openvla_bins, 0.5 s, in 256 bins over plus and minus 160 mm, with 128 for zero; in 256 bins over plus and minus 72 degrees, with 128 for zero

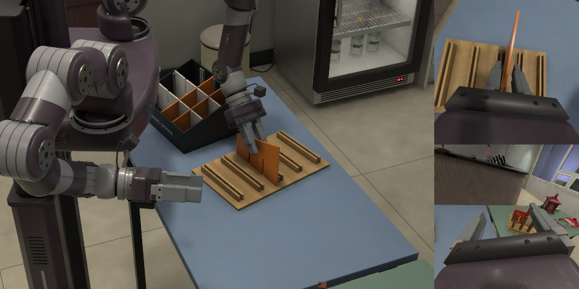R -41 86 1426, 100 8 1, -1 19 -98, 94. L 109 9 1902, 37 93 -4, -83 32 -46, 26. Base. Camera 1187, 0 -82 -58

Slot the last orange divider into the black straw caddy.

128 128 128 128 128 128 255 128 130 130 128 128 128 69 128 128 128
